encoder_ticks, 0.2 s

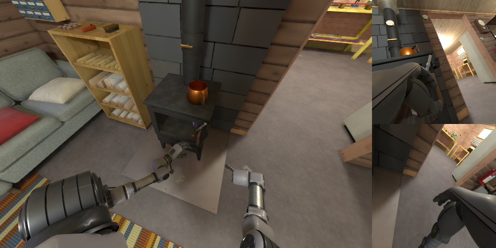R joints 56 -22 6 140 33 -137, 633 79 508, 0 0 -100, 100 0 0, 96, tips 15 -12 123, 26 105 124, 5 106 125, -16 106 122, -40 102 103. L joints -20 18 91 32 19 3, 451 390 549, 80 -11 -59, -59 -27 -76, 36, tips 16 -24 123, 23 -74 125, 5 -76 125, -13 -77 122, -34 -77 109. Torso joints 459. Base. Camera 204 63 1328, 37 52 -77, 82 -58 0
2689,1803,2111,3641,2420,485,96,15,-12,123,26,105,124,5,106,125,-16,106,122,-40,102,103,1818,2253,3085,2414,2265,2082,36,16,-24,123,23,-74,125,5,-76,125,-13,-77,122,-34,-77,109,459,0,0,2048

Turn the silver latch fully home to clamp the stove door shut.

2688,1803,2111,3641,2420,485,96,15,-12,123,26,105,124,5,106,125,-16,106,122,-40,102,103,1884,2197,2997,2446,2434,2038,42,15,-18,124,23,-75,126,5,-75,125,-14,-76,122,-35,-76,109,459,0,0,2048
